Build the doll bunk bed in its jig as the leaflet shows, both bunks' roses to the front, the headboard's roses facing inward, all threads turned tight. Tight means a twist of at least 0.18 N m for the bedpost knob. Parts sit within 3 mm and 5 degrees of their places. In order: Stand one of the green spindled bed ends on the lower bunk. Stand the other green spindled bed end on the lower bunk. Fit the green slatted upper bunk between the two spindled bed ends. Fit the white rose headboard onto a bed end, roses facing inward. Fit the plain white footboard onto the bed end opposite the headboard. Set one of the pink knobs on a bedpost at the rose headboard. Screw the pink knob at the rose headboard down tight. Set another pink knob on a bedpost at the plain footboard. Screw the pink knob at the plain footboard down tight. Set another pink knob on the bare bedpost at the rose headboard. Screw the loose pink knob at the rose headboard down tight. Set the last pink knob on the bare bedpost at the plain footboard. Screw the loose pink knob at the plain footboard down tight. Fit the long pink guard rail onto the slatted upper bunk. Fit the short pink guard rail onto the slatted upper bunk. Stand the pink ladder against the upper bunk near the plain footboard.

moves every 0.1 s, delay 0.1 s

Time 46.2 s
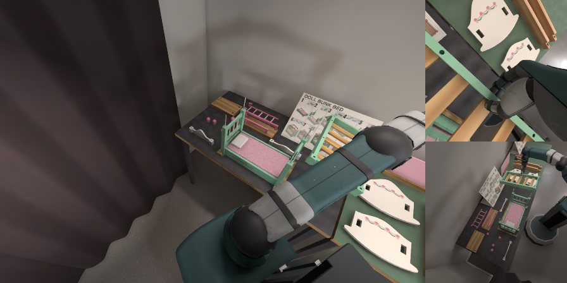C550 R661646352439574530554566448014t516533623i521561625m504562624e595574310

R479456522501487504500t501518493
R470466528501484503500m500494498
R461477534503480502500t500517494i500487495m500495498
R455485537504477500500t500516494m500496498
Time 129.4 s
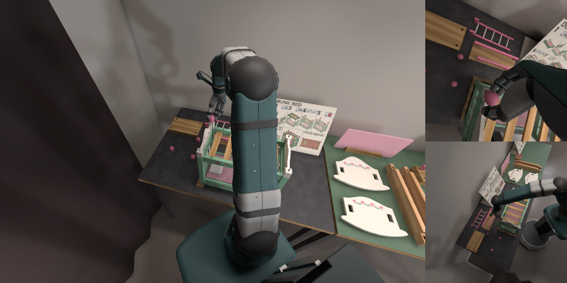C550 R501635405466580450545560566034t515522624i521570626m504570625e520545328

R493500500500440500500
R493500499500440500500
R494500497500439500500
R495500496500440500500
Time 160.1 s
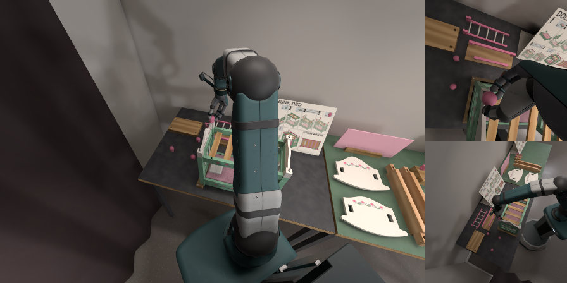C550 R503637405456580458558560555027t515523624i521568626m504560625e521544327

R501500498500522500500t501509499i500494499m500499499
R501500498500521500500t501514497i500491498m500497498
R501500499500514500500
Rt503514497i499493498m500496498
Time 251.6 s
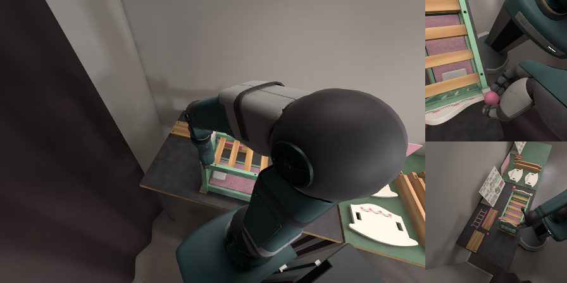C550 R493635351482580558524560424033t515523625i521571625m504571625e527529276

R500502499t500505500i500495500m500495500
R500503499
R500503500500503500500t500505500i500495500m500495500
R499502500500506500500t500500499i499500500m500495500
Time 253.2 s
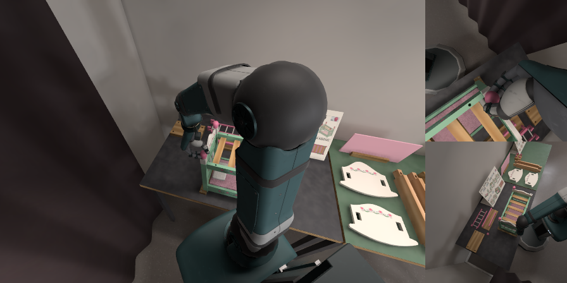C550 R492636352560580492421560511023t515528624i521566625m504566625e520530290

R504500506500561500500
R506500505500561500500
R507500504501561500500
R507501502501561500500
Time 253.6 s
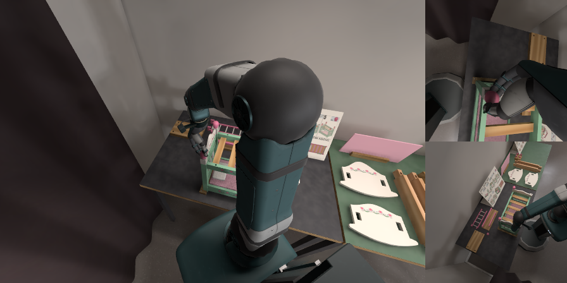C550 R493636353532580449458561568023t515528624i521566625m504566625e520530293

R508501501500561500500
R508500500500561500500
R507501498500560500500
R507501496499561500500
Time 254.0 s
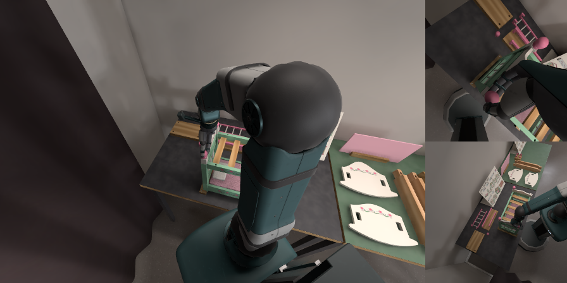C550 R493636353481580443525560576024t516528624i521566625m504566625e523529289

R506501495499561500500
R505500494499561500500t500515496m500496499
R504500493500561500500
R502500493500561500500
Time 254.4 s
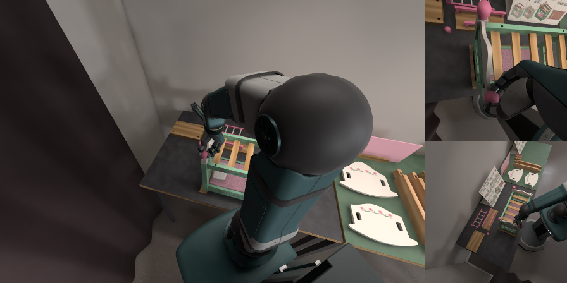C550 R494636352444580478574560529023t515528624i521566625m504566625e525529282

R501501492499561500500
R499501493499560500500
R497500493499561500500
R496500494500557500500
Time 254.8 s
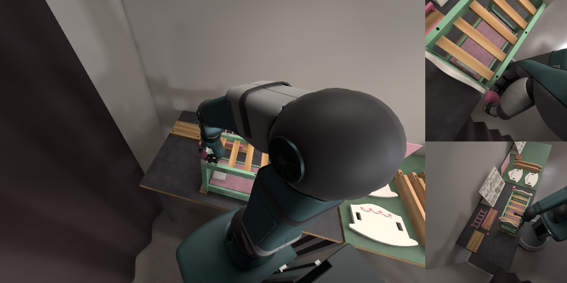C550 R494637352447580529570560462023t515528624i521566625m504566625e527528276

R497500496500536500500
R499500499500514500500
hold
hold
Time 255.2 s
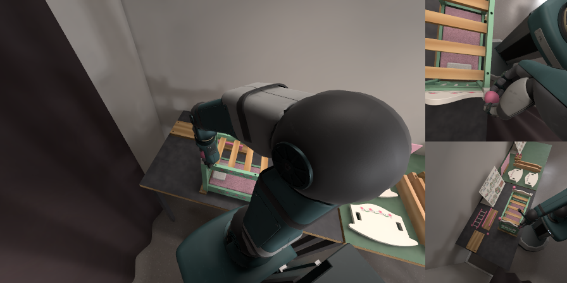C550 R494637351465580549547561435023t515528624i521566625m504566625e528529275

R500499500500497500500t500512496i500493498m500497499
R501499500500492500500t500504499i500498500m500499500
R502498501500482500500t500499500i500501500m500501500
R503497502500470500500t500497500i500503500m500503500
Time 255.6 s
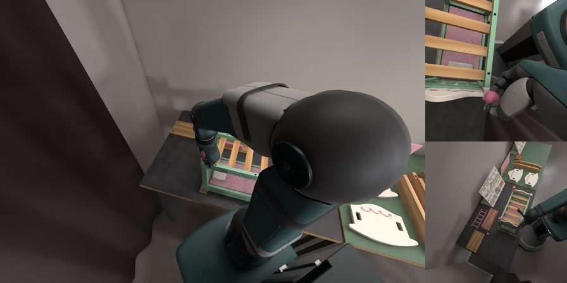C550 R494636351461580546552560439025t515527624i521567625m504566625e528529275

R503497504500456500500t499496500i500503500m500504500
R502498506500446500500
R501500507500441500500
R500500507500440500500
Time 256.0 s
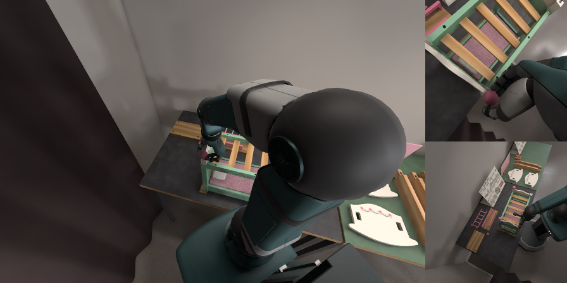C550 R494636352441580512578560484032t515523624i521570625m504570625e527528276

R498500506500440500500
R497500506500440500500
R496500505501440500500
R495500504501440500500
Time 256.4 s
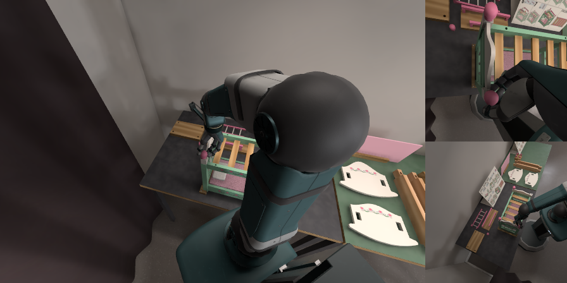C550 R494636353453580462563560549033t515523624i521570625m504570625e525529283

R494500503500439500500
R494500502500439500500
R494500500500440500500
R493500498500440500500
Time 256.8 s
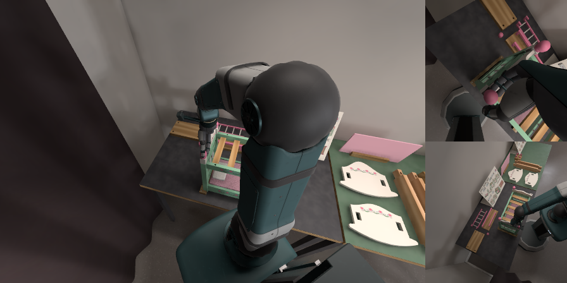C550 R493635353498580440503560580032t515523624i521571626m504569625e522529290

R494500497500440500500i500498499
R495500496500440500500
R496500495500439500500
R497500494500440500500i500498500
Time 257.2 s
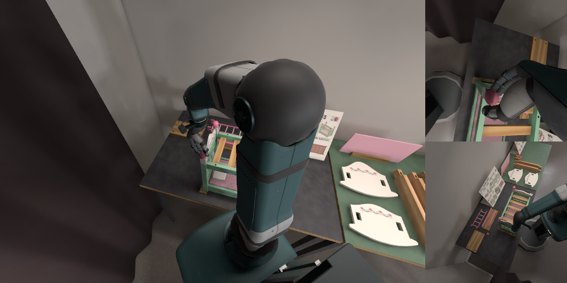C550 R492636352545580460440560553033t515523624i521571625m504570625e520530292

R498499494500440500500
R500499493500440500500
R502500493500441500500
R503500494500441500500
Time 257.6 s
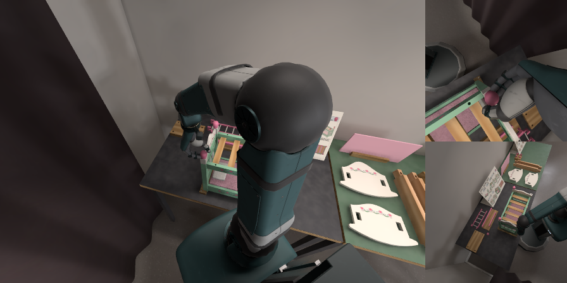C550 R492635352559580509421560489033t515523624i521570625m504570625e520529289

R504500495500440500500
R505500496499440500500
R506500497499440499500
R506500498500439500500
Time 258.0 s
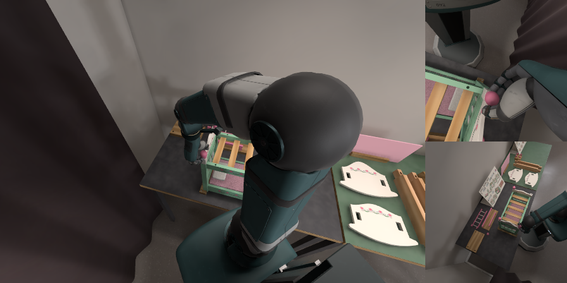C550 R493635351532580551458560432033t515523624i521569625m504570625e523529283

R506500499500440500500
R506500500500444500500
R504500501500464500500i500501500
R501500501500486500500
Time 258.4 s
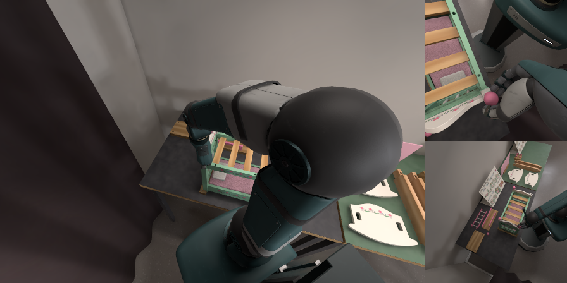C550 R493636351485580558520560423032t515523624i521569625m504570625e527528277

hold
Ri500501500
Rt500505500i500496500m500495500
R500501500
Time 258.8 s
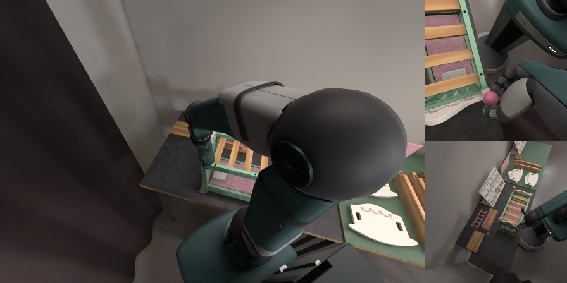C550 R493636351482580557524560424033t515523624i521570625m504570625e527528276

R500502500500501500500t500505500i500496500m500495500
R499503500500503500500t500504500i500501500m500495500
R499503500500506500500t501505499i500497500m500499500
R498502500500515500500t501512497i500494499m500498499
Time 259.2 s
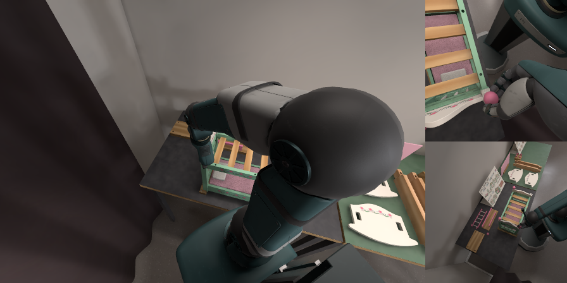C550 R493636351483580558522560423026t515526625i521568625m504565626e527528276

R498501500500525500500t502517495i500490497m500497498
R496501500499540500500i499492497
R495501500499553500500t503517495i499491497m501494498
R494501501500560500500
